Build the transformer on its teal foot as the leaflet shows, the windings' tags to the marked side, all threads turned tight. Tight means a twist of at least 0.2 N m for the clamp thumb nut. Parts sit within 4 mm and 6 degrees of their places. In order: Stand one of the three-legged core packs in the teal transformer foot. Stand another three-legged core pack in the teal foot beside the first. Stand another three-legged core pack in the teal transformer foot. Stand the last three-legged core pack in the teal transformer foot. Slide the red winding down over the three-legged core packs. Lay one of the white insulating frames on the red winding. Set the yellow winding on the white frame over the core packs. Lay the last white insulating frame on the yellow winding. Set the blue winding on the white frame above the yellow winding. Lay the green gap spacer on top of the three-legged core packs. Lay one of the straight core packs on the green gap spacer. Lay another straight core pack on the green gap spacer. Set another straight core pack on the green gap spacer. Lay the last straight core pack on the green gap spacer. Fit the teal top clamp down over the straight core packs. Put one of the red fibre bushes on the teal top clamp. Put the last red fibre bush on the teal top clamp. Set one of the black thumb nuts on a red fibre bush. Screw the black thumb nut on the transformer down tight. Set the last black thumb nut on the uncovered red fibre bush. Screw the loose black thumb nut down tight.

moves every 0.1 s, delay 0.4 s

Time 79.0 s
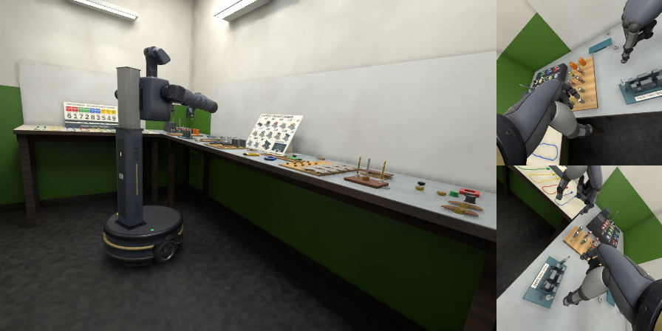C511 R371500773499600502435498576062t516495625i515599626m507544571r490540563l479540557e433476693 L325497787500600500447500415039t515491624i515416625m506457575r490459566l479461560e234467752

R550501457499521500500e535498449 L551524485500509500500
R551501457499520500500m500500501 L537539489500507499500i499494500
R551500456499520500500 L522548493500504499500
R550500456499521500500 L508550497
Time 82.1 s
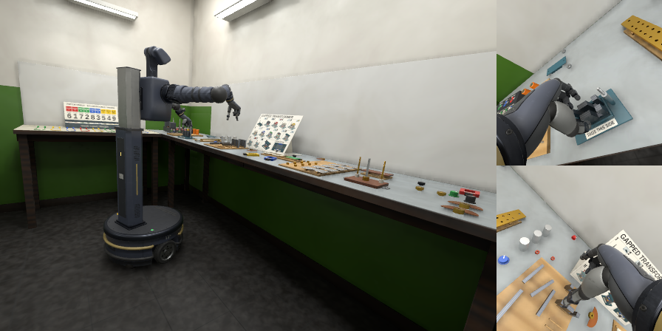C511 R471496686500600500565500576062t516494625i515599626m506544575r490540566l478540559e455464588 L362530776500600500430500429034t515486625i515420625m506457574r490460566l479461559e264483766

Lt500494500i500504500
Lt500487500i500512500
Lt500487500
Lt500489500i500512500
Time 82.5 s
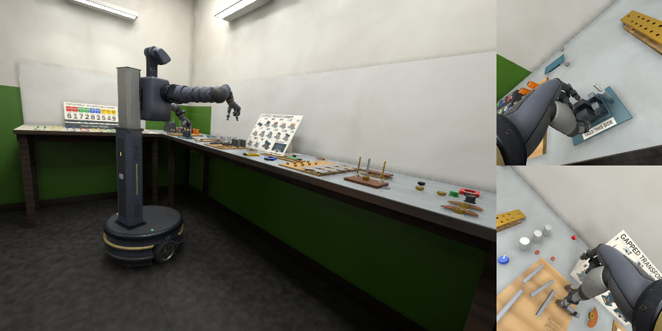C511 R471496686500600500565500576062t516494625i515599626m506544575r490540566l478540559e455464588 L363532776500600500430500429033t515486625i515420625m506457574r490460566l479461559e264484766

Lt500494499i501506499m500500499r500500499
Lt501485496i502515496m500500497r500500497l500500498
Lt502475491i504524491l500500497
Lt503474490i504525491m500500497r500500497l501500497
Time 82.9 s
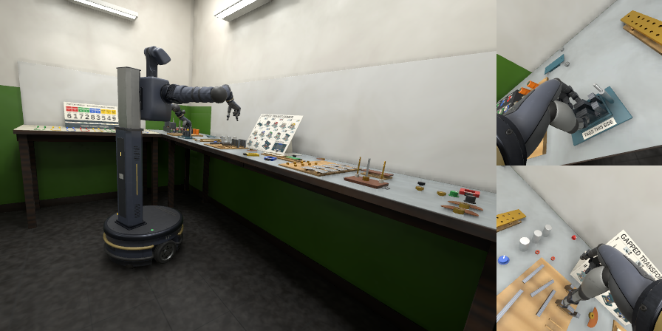C511 R471496686500600500565500576062t516494625i515599626m506544575r490540566l478540559e455464588 L363532776500600500430500429015t515474625i515431625m506457574r490460566l479461559e264484766

Lm500500497r500500497l501499497
Lt502475491i503524491m500500497r500500497
Lt502476491i503525490m500500497r500500497l500500498
Lt502477491i503524490m500500497r500500497l500500498
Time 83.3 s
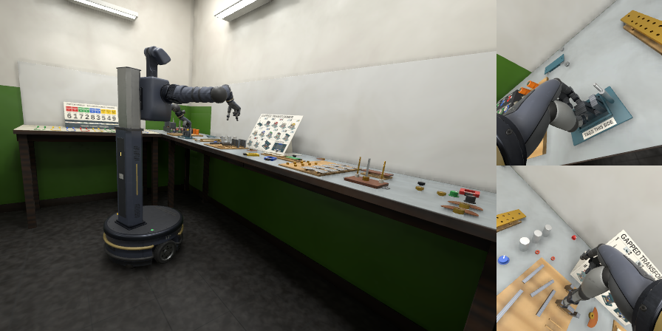C511 R471496686500600500565500576062t516494625i515599626m506544575r490540566l478540559e455464588 L362532776500600500430500429008t516469624i516436624m506457571r490460563l479461557e264485766

Lt501480492i501521492m500500497l500500498
Li498522492m500500497r500499497l500499498
Lt502480493i501521492m500500497
Lt504481494i503519494m500499498l500499499
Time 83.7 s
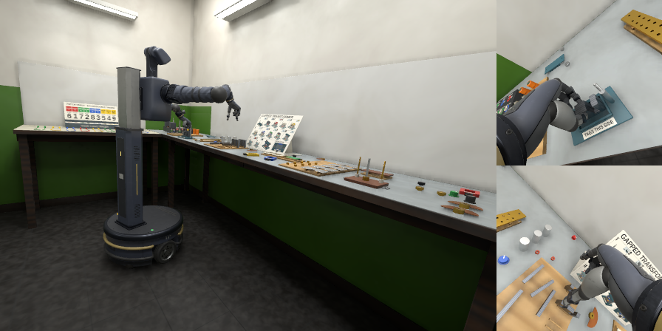C511 R471496686500600500565500576062t516494625i515599626m506544575r490540566l478540559e455464588 L362532776500600500430500429008t517469624i521436625m506456568r490460560l479460554e264484766

R499499500 Lt500502501i499500501m500500510r500501509l500501508
Lt500502501
hold
L499500499r500500502
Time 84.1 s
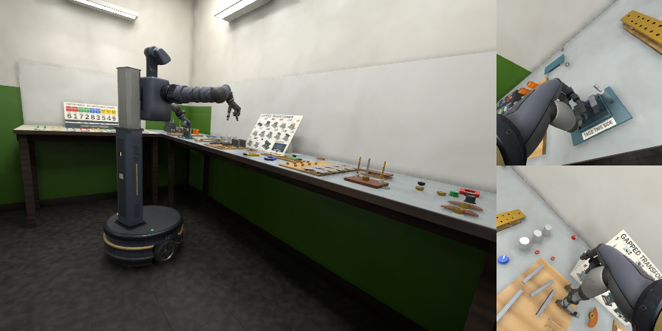C511 R471496686500600500565500576062t516494625i515599626m506544575r490540566l478540559e455464588 L363532776500600500430500429009t515469624i516436625m506456564r490459557l478459552e264485766

hold
Lt500499500i500502499
hold
hold
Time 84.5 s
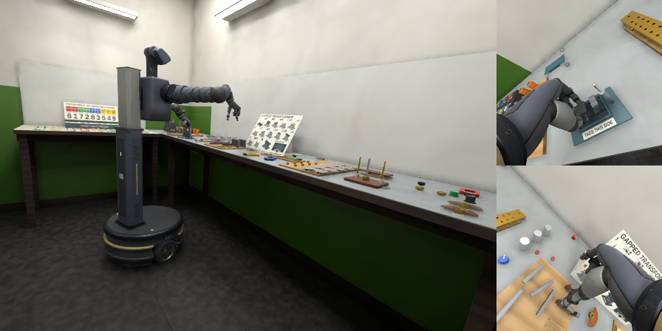C511 R471496686500600500565500576062t516494625i515599626m506544575r490540566l478540559e455464588 L363532775500600500430500429012t515472625i515434626m507456574r490460566l478461560e264484766

hold
Lt500498499i500502499
hold
Li500503499
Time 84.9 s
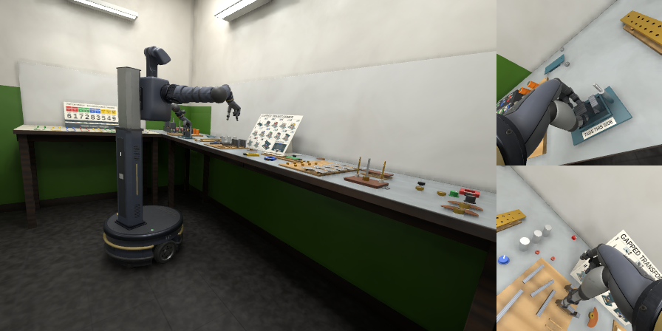C511 R471496686500600500565500576062t516494625i515599626m506544575r490540566l478540559e455464588 L362532775500600500430500429011t515472625i515435625m507456575r490460566l478461560e264484766

Li500503500
R500500499500499500500t500494498i500506498 Lt500505500i500496500
R501500497500496500500 Lt500506500i500494500
R502500494500490500500 L500497500t500506500i500494500
R504500490500483500500 L500490500t500503500e500492502
R506500486501476500500 L500478500i500499500
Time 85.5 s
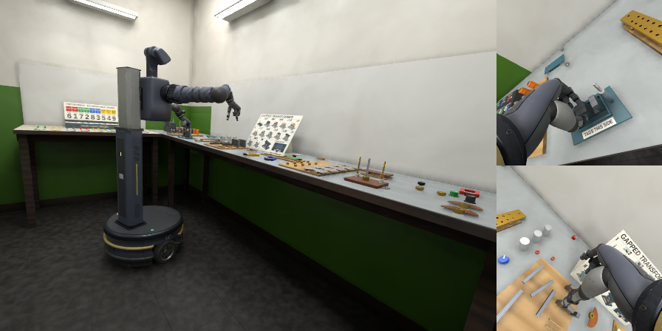C511 R471496686500600500565500576062t516494625i515599626m506544575r490540566l478540559e455464588 L362532775500600500430500429011t515472624i515435625m507456575r490460566l478461560e264484766

R507499483501470500500 L500461500
R508499481501467500500 L497448500
R509500481501466500500 L492441502500499500500t500499500
R509500481501466500500 L481444506500497500500
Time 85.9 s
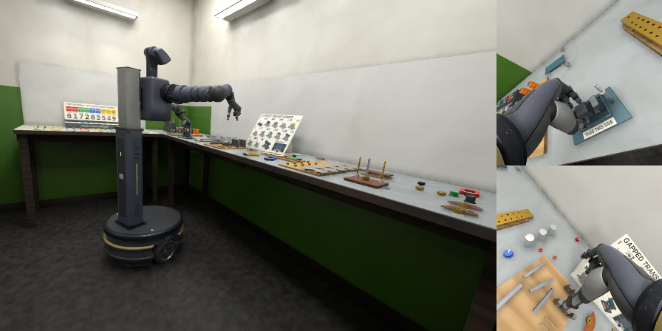C511 R472496682500600500545500589070t515488623i515603625m506544575r490540566l478540559e451462582 L362528776500600500430500429020t515478624i515429625m507456575r490460566l478461560e264482766

R508500481501466500500 L464456511500494500500e471477491
R507501481500466499500e507506508 L448471515500491501500
R507506481500466499500 L438485518500489500500
R507516483500468500500 L434495519499489500500
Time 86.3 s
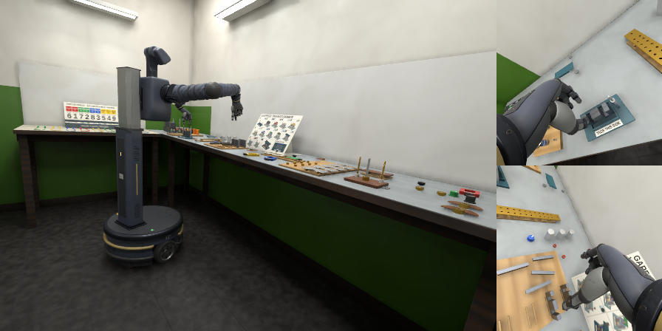C511 R475496675500600501504499600070t515488623i515603625m506544575r490540566l478540559e448461578 L360507776501600500430500428020t515477624i515429625m507456575r490460566l478461560e262473767

R506532486500474500500 L434500520499489501500
R504545491500482500500 L437501519500489501500
R502550495500491500500 L443500517500489500500
R501546498 L453499513500491500500
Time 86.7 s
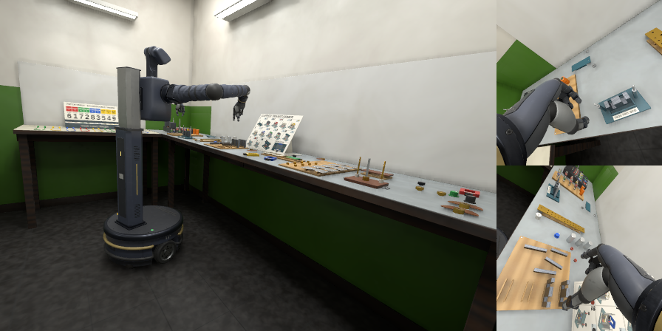C511 R479498667499600502456498590070t515488623i515603625m506544575r490540566l478540559e451463581 L337496783501600500441501419019t515477624i515429625m507456575r490460566l478461560e241468757

R500534499 L468500509500495500500
R501519500 L482500506500497500500
R501508501 L492500503
L498500501
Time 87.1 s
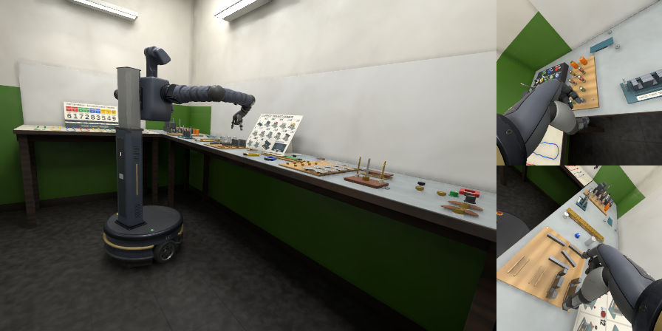C511 R480517663498600502437497578070t515488623i515603625m506544575r490540566l478540559e452464584 L312496791501600500455500411019t515477624i515429625m507456575r490460566l478461560e224465741

hold
hold
hold
hold
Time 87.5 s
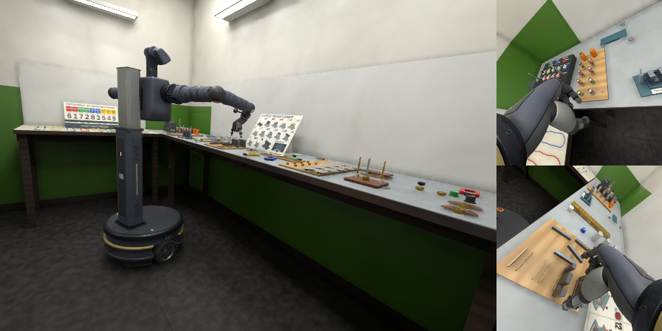C511 R480524664498600502437497578070t515488623i515603625m506544575r490540566l478540559e453465584 L305496793501600500458500409019t515477624i515429625m507456575r490460566l478461560e222464738

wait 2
R499507498
R499514497500501500500
R499517498
R500516499
R500510500
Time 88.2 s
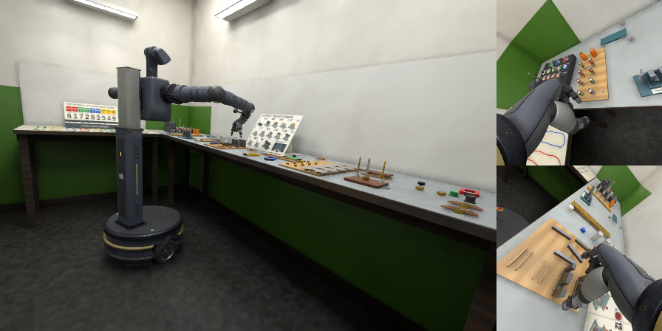C511 R480525663499600502437498578070t515488623i515603625m506544575r490540566l478540559e453465584 L305496793500600500458500409019t515477624i515429625m507456575r490460566l478461560e222464738

hold
hold
Rt500509502i500496501
R500500500t500510502i500495501
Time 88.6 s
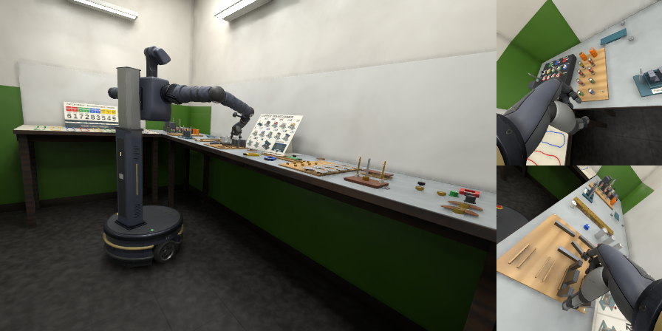C511 R480532663499600502438497578070t515488623i515603625m506544575r490540566l478540559e453465584 L305496793500600500458500409019t515477624i515429625m507456575r490460566l478461560e222464738

Ri500495500
Rt500505500i500500499
Rt500501500i500504499
Rt500507501i500498500m500500498r500500498l501500499
Rt500513502i500491502m500500497r500500497l501500497
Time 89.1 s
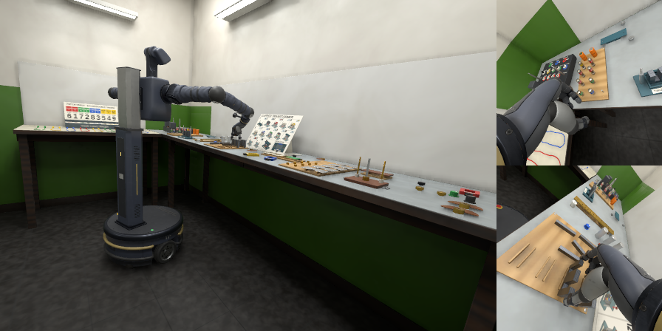C511 R480532663499600502438497578058t516497625i515595627m506544575r490540566l478540559e453465584 L305496793500600500458500409019t515477624i515429625m507456575r490460566l478461560e222464738

Rt500516502i500489502m500500497
Ri500489501m500500497r500500497
Rt500515501m500500497r500500497l500500498
Rm500500497l500500498
Ri500488502m500500497r500500497l500500498
Ri500487502m500500497l500501498
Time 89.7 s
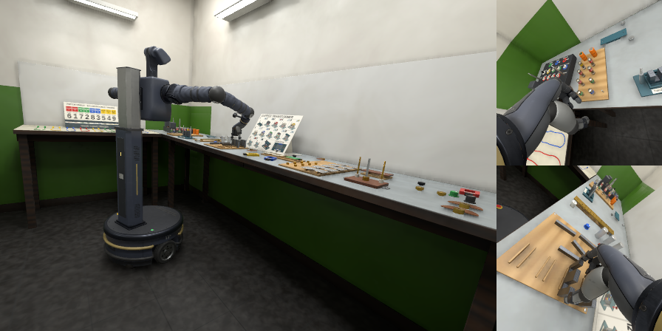C511 R480532663499600502438498578055t515499625i515594627m507544572r490540563l479540557e453465584 L305496793500600500458500409019t515477624i515429625m507456575r490460566l478461560e222464738

Rt500509501i500489502
Rt500503500i500496500m500500501r500500501l500500501
Rt500499500i500501500m500500502
Rt500498500i500502499
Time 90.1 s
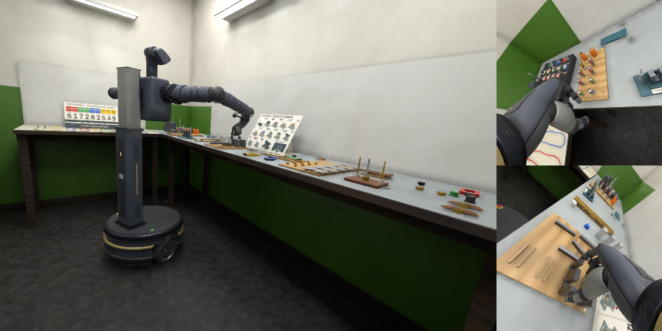C511 R480532663499600502438498578054t515501625i515596626m507544568r490540560l479540554e453465584 L305496793500600500458500409019t515477624i515429625m507456575r490460566l478461560e222464738

Rt500497500i500502499
Rt500497500i500502499
Rt500498500
Ri500505499
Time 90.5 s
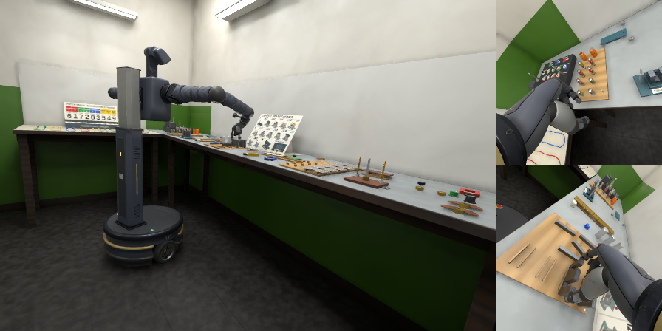C511 R480532663499600502438498578057t515499625i515598626m507544568r490540561l478540555e453465584 L305496793500600500458500409019t515477624i515429625m507456575r490460566l478461560e222464738

Ri500506498
Ri500505499
Rt500497499m500500503r500500502l500500502
Rt500495499i500503499m500500504r500501503
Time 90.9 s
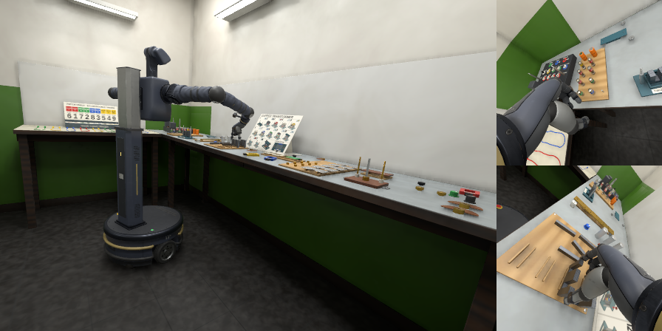C511 R480532663499600502438497578059t515496625i515597626m507544568r490540561l478540555e453465584 L305496793500600500458500409019t515477624i515429625m507456575r490460566l478461560e222464738

Rm500500504r500501503l500500502
Rt500497499i500502499m500500503r500500502l500500502
Rr500500502
Rt500499500i500501500
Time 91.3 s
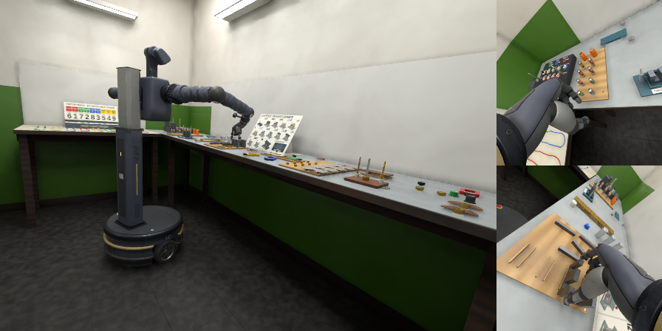C511 R480532663499600502438498578064t515494625i515602625m507544571r491540562l478540556e453465584 L305496793500600500458500409019t515477624i515429625m507456575r490460566l478461560e222464738

Rr499500502l501499502
hold
Rr500500501
hold
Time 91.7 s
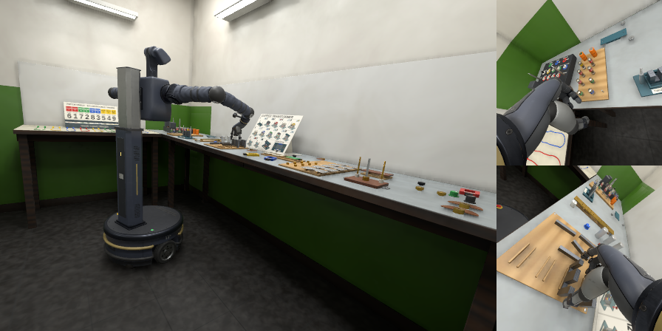C511 R480532663499600502438498578068t515491624i515603624m507544574r491540565l478540558e453465584 L305496793500600500458500409019t515477624i515429625m507456575r490460566l478461560e222464738

Rt500506501i500496501
Rt500507501i500495501
Ri500495500
Rt500504500i500495500
Rt500503500i500496500
Rt500503500i500495500
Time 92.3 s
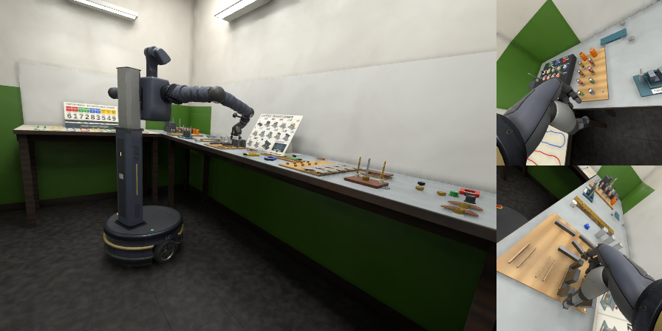C511 R480532663499600502438498578064t515493624i515601625m507544574r490540566l479539560e453465584 L305496793500600500458500409019t515477624i515429625m507456575r490460566l478461560e222464738

Rt500499500i500499500
Rt500505501i500494501r500500499l500500499
Rt500511501i500489501m500500497r500500497l500500497
Rt500516501i500485501
Rm500500497r500500497l501500497
Rt500515501i501485501m500500497r500500497l501501497
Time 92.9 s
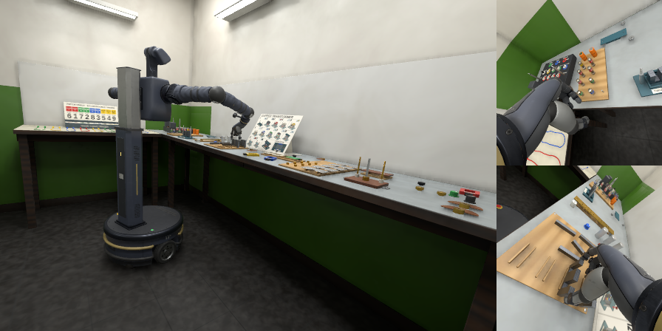C511 R480532663499600502438497578056t515498625i515594625m507544574r490540566l479539560e453465584 L305496793500600500458500409019t515477624i515429625m507456575r490460566l478461560e222464738

Rm500500497
Rm500500497r500500497l500500498
Rm500500497r500500497l500500498
R500499500
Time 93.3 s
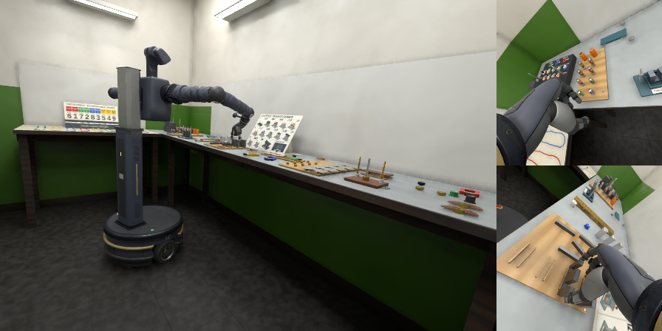C511 R480532663499600502438498578054t515500625i515593625m507544570r490540562l479539556e453465584 L305496793500600500458500409019t515477624i515429625m507456575r490460566l478461560e222464738

R500495500m500500497r499501497l500501498
R500488500
R500476500
R499465500m500501498r500501499l500501499
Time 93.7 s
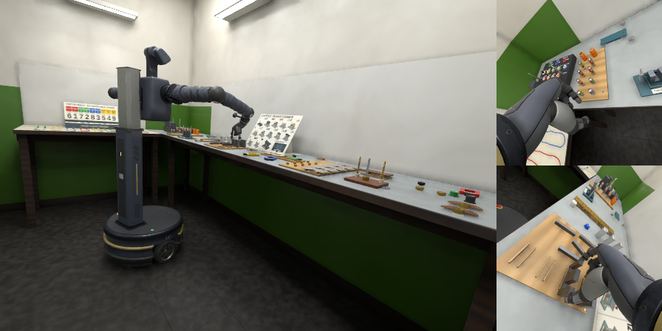C511 R480532663499600502438498578054t515500625i515593626m507544566r491540559l479540553e453465584 L305496793500600500458500409019t515477624i515429625m507456575r490460566l478461560e222464738

R496451502
R492442507
R480447517500499500500t501515501r500502499
R467459528
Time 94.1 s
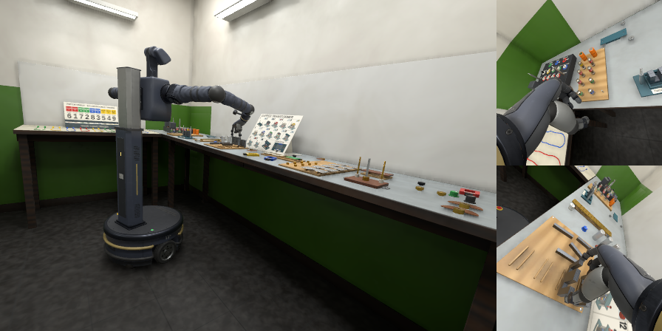C511 R480523663499600502438498578054t515499625i515593626m507544564r490541557l478541552e452464583 L305496793500600500458500409019t515477624i515429625m507456575r490460566l478461560e222464738

R457475538499498501500
R452488543
R449496545500498500500
R448498544e515508530
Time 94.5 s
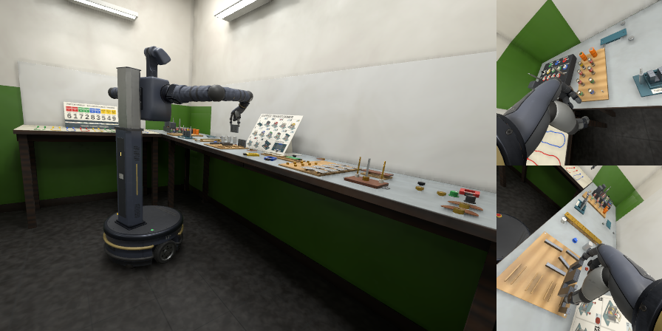C511 R470500672499600502437498578055t515499625i515593626m507545563r490543556l478541551e453463584 L305496793500600500458500409019t515477624i515429625m507456575r490460566l478461560e222464738

R448499544501499501500e514507535
R449499544501499501500e514506542
R449499545501498500500
R449499545
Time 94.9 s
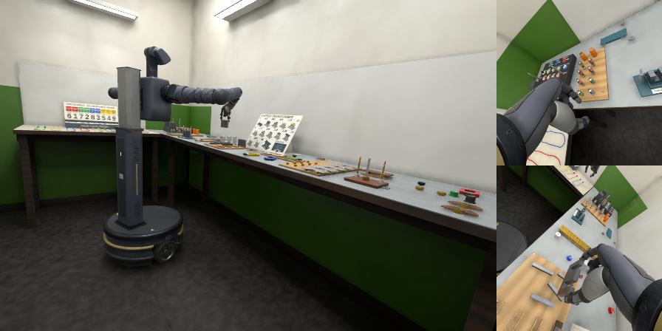C511 R451499689499600501435499576055t515499625i515593626m507545563r490543556l478541551e459467596 L305496793500600500458500409019t515477624i515429625m507456575r490460566l478461560e222464738

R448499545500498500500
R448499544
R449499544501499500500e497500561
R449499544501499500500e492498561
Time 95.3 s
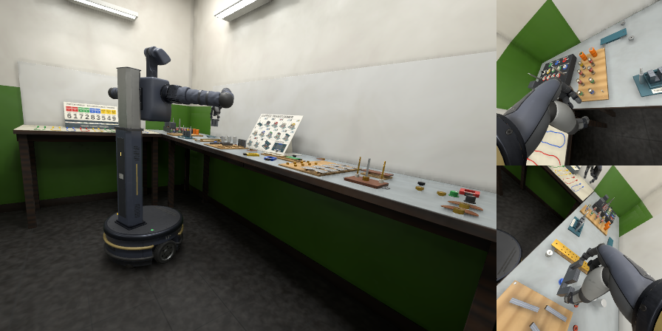C511 R429499708499600502433498575055t515499625i515593626m507545563r490543556l478541551e464470617 L305496793500600500458500409019t515477624i515429625m507456575r490460566l478461560e222465738

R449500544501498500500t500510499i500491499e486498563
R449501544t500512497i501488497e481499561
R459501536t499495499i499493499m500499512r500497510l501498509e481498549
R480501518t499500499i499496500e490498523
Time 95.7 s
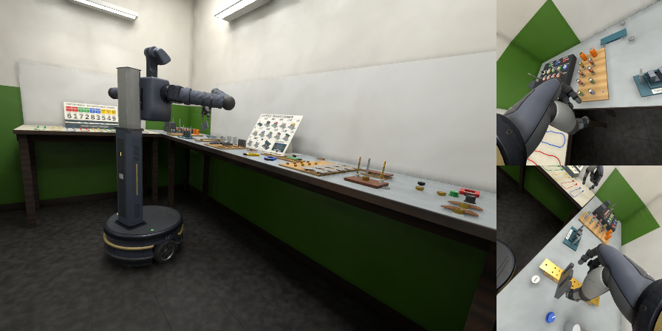C511 R407498727499600502432498573035t516512626i516579626m507545563r490543556l478541551e463471644 L305496793500600500458500409019t515477624i515429625m507456575r490460566l478461560e222464738

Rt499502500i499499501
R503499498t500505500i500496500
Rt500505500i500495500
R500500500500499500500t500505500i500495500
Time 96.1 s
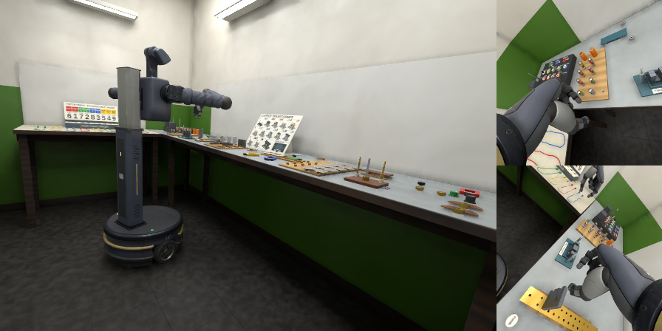C511 R390499742499600501431498572027t515515624i515571625m507543572r490540563l479539558e457470664 L304497793500600500458500409019t515477624i515429625m507456575r490460566l478461560e222465738

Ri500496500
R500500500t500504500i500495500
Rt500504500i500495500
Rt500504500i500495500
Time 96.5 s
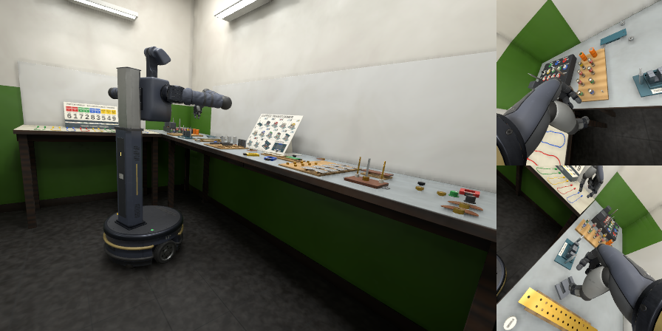C511 R391499742499600502430498572017t515523624i515565625m507544574r490540566l479539560e457470664 L305496793500600500458500409019t515477624i515429625m507456575r490460566l478461560e222465738

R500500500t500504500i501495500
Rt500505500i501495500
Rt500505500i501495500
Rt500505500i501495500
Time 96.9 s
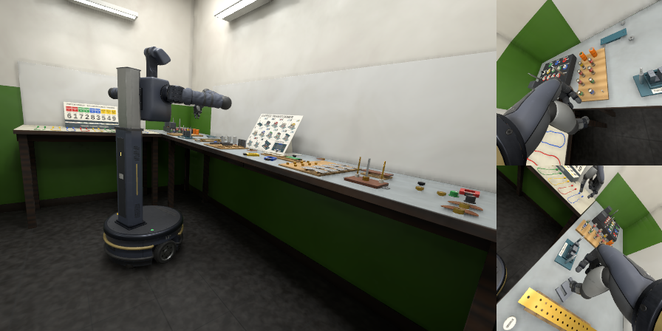C511 R391499742499600502430498572010t515527624i516560626m507544574r490540566l479539560e457470664 L305496793500600500458500409019t515477624i515429625m507456575r490460566l478461560e222465738

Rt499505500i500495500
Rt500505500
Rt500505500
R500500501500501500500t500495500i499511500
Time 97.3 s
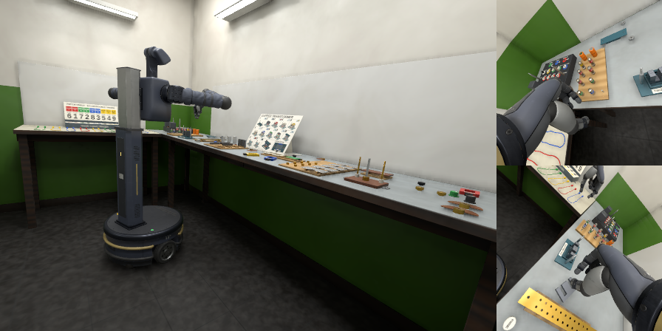C511 R391499742499600502430498572001t515533624i517554626m507544575r490540566l479539560e457470664 L305496793500600500458500409019t515477624i515429625m507456575r490460566l478461560e222465738

R501500503500504500500t500485500i498521500
R503500508500508500500t500477500i499527500
R505500514500513500500t500474500i499528500
R506503520500519500500t500473500i500527500
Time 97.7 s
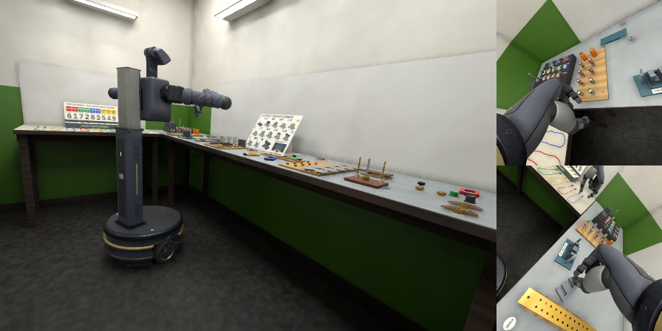C511 R391499742499600502431498572000t515537624i516553626m507544575r490540566l479539560e457470664 L305496793500600500458500409019t515477624i515429625m507456575r490460566l478461560e222465738

R508508524499524500500t500476500i500523499
R508519524499525500500
R506532520500520500500
R504545513500513500500
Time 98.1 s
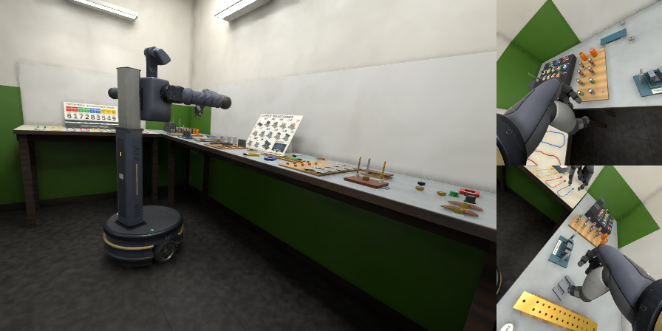C511 R393499748499600502445498584044t515507625i515588626m507544575r490540566l479539560e456469666 L305496793500600500458500409019t515477624i515429625m507456575r490460566l478461560e222465738

R502554506500506500500e497525500
R501556501e498525497
R501551499e498524496
R500540499e498520496
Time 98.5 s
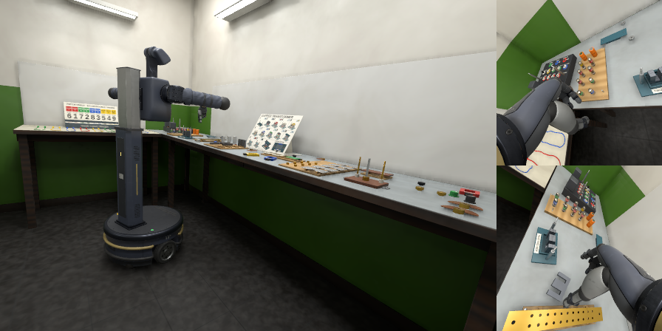C511 R396512756499600501472499596066t515492624i515602625m507544575r490540566l479539560e453473670 L305496793500600500458500409019t515477624i515429625m507456575r490460566l478461560e222465738

R500526499
R500514500
hold
hold
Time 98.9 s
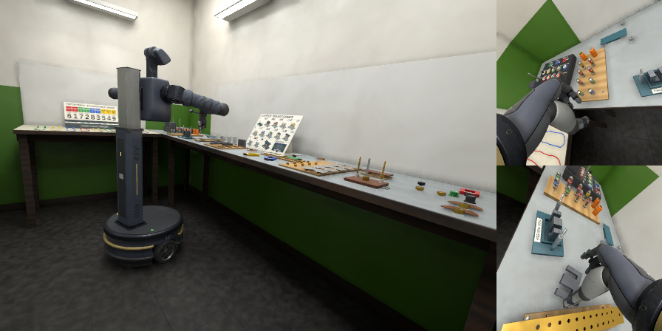C511 R396534756499600501473499596066t515492624i515602625m507544575r490540566l479539560e452483669 L305496793500600500458500409019t515477624i515429625m507456575r490460566l478461560e222465738

hold
hold
hold
hold
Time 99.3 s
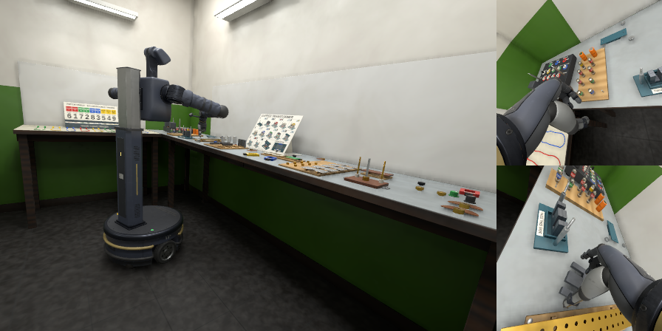C511 R396537756499600501473499596066t515492624i515602625m507544575r490540566l479539560e452485668 L305496793500600500458500409019t515477624i515429625m507456575r490460566l478461560e222465738

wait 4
R501500500
hold
hold
hold
R500504500500501500500
R500509500
R499514500
R500515500
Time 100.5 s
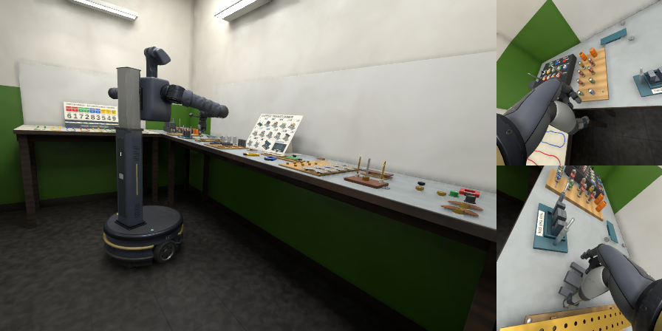C511 R396537756499600501473499596066t515492624i515602625m507544575r490540566l479539560e452485668 L305496793500600500458500409019t515477624i515429625m507456575r490460566l478461560e222465738

R500512500501500499500
R500509500
R499505500500500500500
R500502500
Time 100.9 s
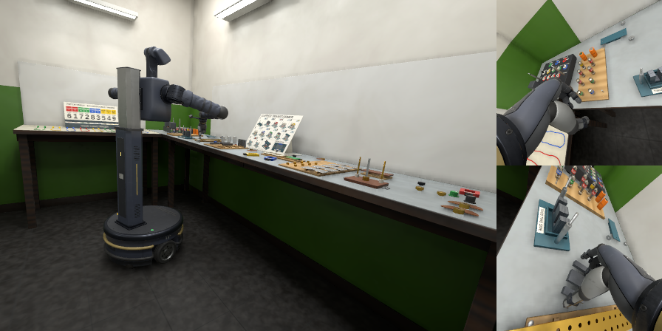C511 R396542756499600501474499597066t515492624i515602625m507544575r490540566l479539560e451488668 L305496793500600500458500409019t515477624i515429625m507456575r490460566l478461560e222465738

hold
Rt500504500i500496500
Rt500505500
Rt500505500i500495500
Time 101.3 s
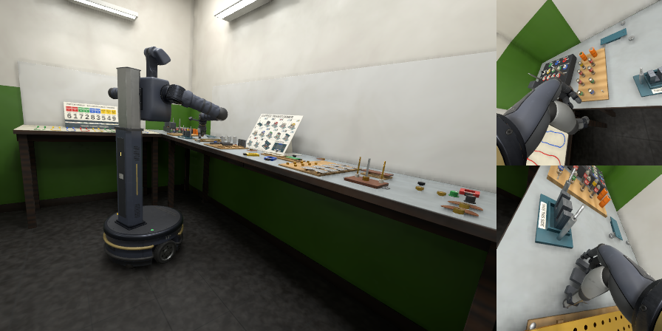C511 R396545756500600501474499597066t515492624i515602625m507544575r490540566l479539560e451490668 L305496793500600500458500409019t515477624i515429625m507456575r490460566l478461560e222465738

Rt500505500i500495500
Rt500505500i500494500
Rt500506500i500499500
Rt500504501i500497501
Rt500509501i500491501m500500498r500500499l500500498
